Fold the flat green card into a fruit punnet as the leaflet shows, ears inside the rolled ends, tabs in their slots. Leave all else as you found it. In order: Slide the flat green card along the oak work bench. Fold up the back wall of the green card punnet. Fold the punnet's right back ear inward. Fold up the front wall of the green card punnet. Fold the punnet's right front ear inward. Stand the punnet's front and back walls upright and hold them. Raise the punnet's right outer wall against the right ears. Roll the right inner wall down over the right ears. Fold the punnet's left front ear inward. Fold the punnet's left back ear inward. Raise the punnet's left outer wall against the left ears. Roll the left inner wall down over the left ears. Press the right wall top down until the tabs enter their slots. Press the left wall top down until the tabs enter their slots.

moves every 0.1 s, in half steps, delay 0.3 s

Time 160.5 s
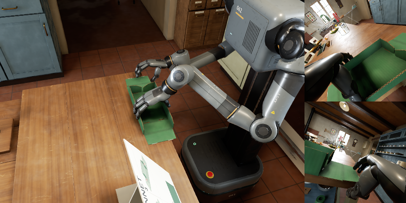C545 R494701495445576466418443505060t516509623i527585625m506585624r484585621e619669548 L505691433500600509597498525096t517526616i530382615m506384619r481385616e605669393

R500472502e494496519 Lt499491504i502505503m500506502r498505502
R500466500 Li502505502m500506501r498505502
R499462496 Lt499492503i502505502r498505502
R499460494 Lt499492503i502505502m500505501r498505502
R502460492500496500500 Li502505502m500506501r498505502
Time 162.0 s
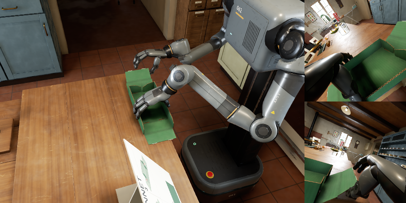C545 R493684492447576463417444502060t517508624i527585625m506585624r484585621e610667562 L505691433500600509597498526096t518525616i531381615m506383619r481385616e605669393

R496472481502498492500t501501499e450492530 Li503505503r497505502
R496472472503500486500e438496521 Lt497492504i503506503m500507502r497505502
R495476466506500481500 Li503506503r497506502
R494482462510500475500 Li503506502m500506501r497505502
R494488462510500472500 Lt498488505i503506503r497504502
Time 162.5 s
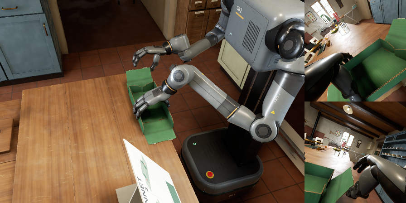C545 R493679489452579462415447499059t517509624i527585625m506585624r484585621e602666568 L505691433500600509597498526096t517524616i531381615m506383619r481384616e605669393

R494492470510500472500 Lt498484506i503508503m500507502r497504502
R495496478510498472500t500502500r500498500 Lt498482507i503508504m500508502r497505502
R496502483512496472500t500501501i500498500m500498500 Li503509503r497506502
R495508487516494473500t500503501i500497500m500497500r500497500 Lt499484506i503508503r497506502
R494512490518492473500t500504500i500498500m500499500 Lt500485506i503507503r497505502
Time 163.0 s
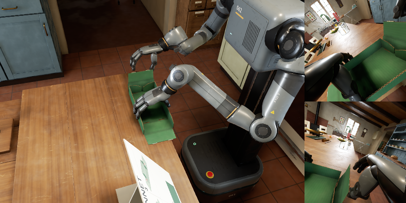C545 R492676480474592470404472494059t517510623i527585625m506585624r484585621e579667565 L505691433500600509597498526096t516526616i530383615m506384619r481384616e604669393

R493512492518488475500t500509500i500497500m500499500r500498500e439486487 Li503507503m500507502r497504502
R495508495517484477500t501514499i500493500m500497500 Lt500487505i503507503r496505502
R495504497517482477500t501513499m500496500r500498500 Li503507503r496505502
R496500499515478479500t500495500i500499500m500497500 Lt499488505i503507503r496506502
R498500500513472480500t499491501r500498500 Lt499490504i504507503r496506502
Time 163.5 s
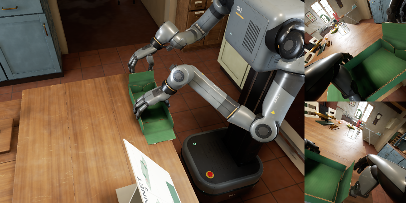C545 R492679478499599484402496482047t517518624i527580625m506582625r484582621e563665560 L505691433500600509597498525096t516525616i530382615m506384619r481384616e605669393

R500500502511468480500 Li504506503r496505502
R500500502508468481500t500497500m500499500 Li504506503m500507502r496504502
R500500502506466481500r500499500 Li504506503r496504502
R499502504504466480500t500501500r500499500 Lt500491504i504507503r496505502
R499502504502466480500i500499500 Li504506503r496506502
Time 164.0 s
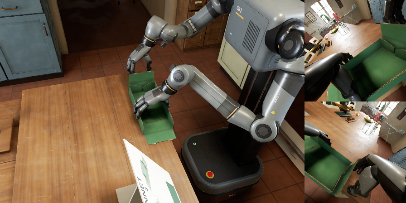C545 R493679479520598498411518458048t517515624i526579625m506579625r484580621e553660559 L505691433500600509597498525096t517524616i530382615m506384619r481384616e605669393

R499500504500466482500r500499500 Lt500492504i504506503r496506502
R500500502498466481500i500498500m500499500 Li504506503r496505502
R500502502498468481500 Li504506503r496504501
R502502502497472485500 Lt500489505i504506503r496504501
R502500502499478487500 Lt499487505i504507502r495503501
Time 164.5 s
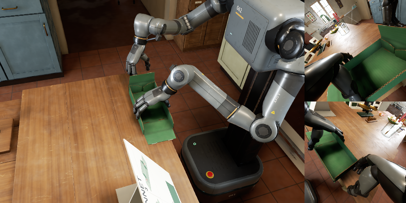C545 R493679480536593509433532433046t517516624i526578625m506579625r485578621e546656557 L505691433500600509597498525096t517526615i530382615m506384619r481385616e605669393

R500500498500488492500 Li504507503r495502501
R502500492499494496500 Li504507503r495503501
R506500481 Li504507503r495504502
R508500471 Lt500490504i504507503r495504502
R509500467i500501500 Lt500491504i504507503r495504502
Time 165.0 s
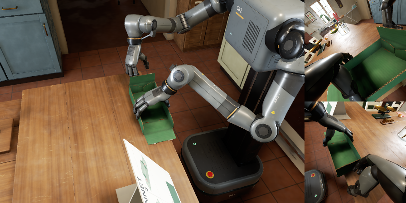C545 R494679480543589515449537422045t517516624i526577625m506578625r485578621e542654555 L505691433500600509597498525096t517524616i530382615m506384619r481384616e605669393

R511500468 Li504506503r495505502
R511500468i500504500 Lt500492504i504506503r495505502
R509502469 Li504505503r495505502
R505502477i500505500 Li504506503r495504502
R503502486 Lt500489505i504506503r495504502
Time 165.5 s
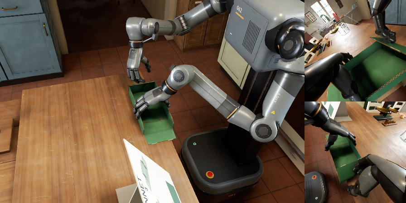C545 R497679473543589515449537422044t517516624i526575624m506578625r485578621e541655551 L505691433500600509597498525096t517525616i530382615m506384619r481384616e605669393

R501502494 Lt500488505i504507503r495504502
Li504507503r495505502
Li504506503r495505502
Li504506503r495505502
Ri500502501 Lt500492503i503505502m500505501r498504501
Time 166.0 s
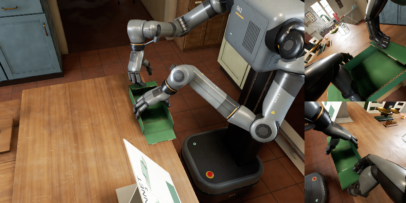C545 R498679469543589514449537422046t517516624i526578624m506578625r485578621e540655549 L505691433500600509597498525096t517525616i530382616m506384619r481385617e605669393

L500506500t500498501i501502500m500502500r499501501
L500502498t500501500i500501500m500499500r500499500
L500496498t500503499i500499500m500499500r500499500
L500490500t500501499i500500501m500501500r500501500
Ri500501500 L500484502502500502500t499501499i500500499m500500499r500500499
L498478502500500508500t499502499i500498498m500498498r500498498
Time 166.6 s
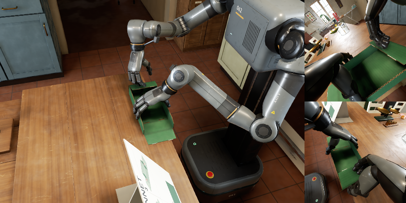C545 R498679469543589514449537422046t517516624i526579625m506578625r485578621e540655549 L505691432501600509597497525096t517527615i531381614m506382619r481383616e604669393

L494474501498500518500t499509492i501491493m500492493r499491493
L488468499497502530500t500508494i500497498m500494495r499494496
Ri500500499 L484472500497504534500t500504495i501493495m500491493r499493494
L479480502496506536500t500504496m500492494r499493494
L471488500496510536500i501495496r499493494
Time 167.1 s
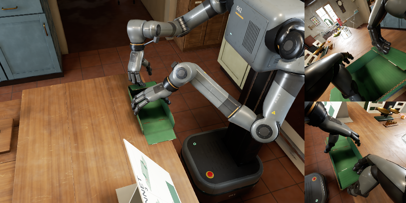C545 R498679469543589514449537422046t517516624i526579625m506578625r485578621e540655549 L504686433491599508597507525096t516532612i531376611m506378615r480378612e605669392

L466494497495514534500
Ri500500501 L462496496495514530500r500498498e506492483
L459502493497512522500e495492487
L459516491497508512500
L461534491
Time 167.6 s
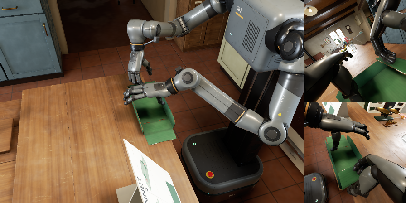C545 R498679469543589514449537422046t517516624i526578624m506578625r485578621e540655549 L494681432459591506590540514096t516536607i532370606m506369608r480369604e612668389

L469546493
L477548493
L487542495
L495534497
Ri500500499 L498524500
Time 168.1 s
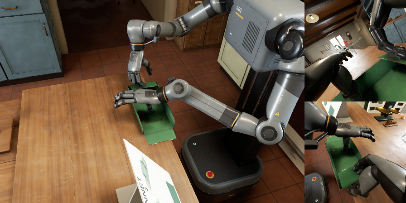C545 R497679469543589514449537422046t517516624i526578625m506578625r485578621e540655549 L485689430455589507589545510096t516536607i532370606m506369607r479369604e608668390

L500526498t501500500
L500526498
hold
hold
Ri500501501 L500522498501498506500
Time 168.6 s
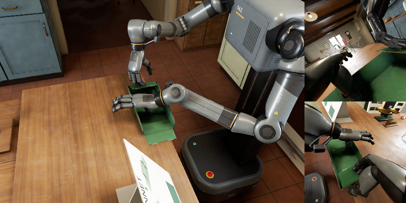C545 R498679469543589514449537422045t517516624i526577624m506578625r485578621e540655549 L484693430456590508590543510096t516537606i532370606m506369607r479369604e607668391

R498500498
R503502488
R504502480
R504502480500502500500i500502500 Lt502501500
R503502484
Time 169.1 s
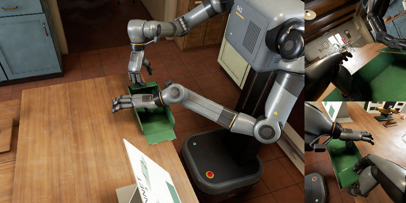C545 R498679468543589514449537422045t517516624i526577625m506578625r485578621e540655548 L484693430457590508590542510096t516537606i532370606m506369607r479369604e607668391

R501502494
R498504502 Lt502501500
R495508503 Lt503501500
R496512501
R498516500
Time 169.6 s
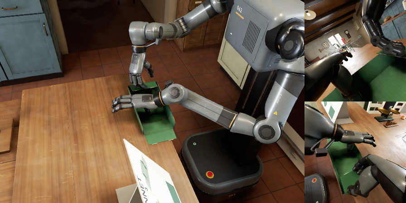C545 R499679466543589514448537423046t517516624i526578625m506577624r485578621e540655547 L484693430457590508590542510096t516537606i532370606m506369607r479369604e607668391

R500520498501500496500t500498499i500502500m500504500r500503500
R502522500504500493500t500498500m500503500r500504501
R504520501505500489500i500501500r500505501 L500522498
R504516501t500499500r500506501
Lt502501499
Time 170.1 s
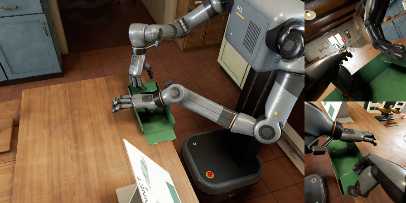C545 R499682466544589515449538423049t517514623i527580625m506580624r485577620e540656547 L484693430457590508590542510096t517537606i532370606m506369607r479369604e607668391

Rr500504501
hold
hold
hold
R496508501497494493500r500501500
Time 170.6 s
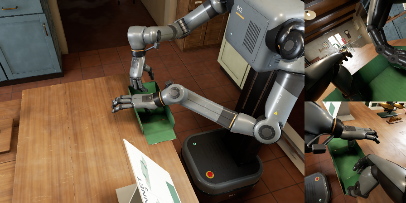C545 R500683466547587516450541423050t517514624i527580625m506580624r484582621e540656546 L484693430457590508590542510096t517537606i532370606m506369607r479369604e607668391

R493512503496488489500
R491514502496488491500r500499500
R492512500495490495500
R494510501495492497500
R494510501r500499500
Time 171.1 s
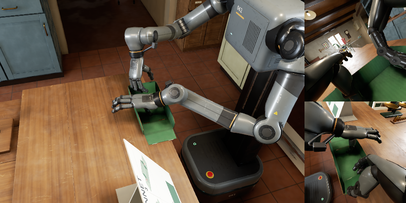C545 R500685466550585517458541419050t517514624i527580625m506580624r484582621e539655545 L484693430457590508590542510096t517537606i532370606m506369607r479369604e607668391

R494516501500500500500
R496524501503504503500r500499500
R496524501506510501500
R495520503508514502500
R494520507512520503500
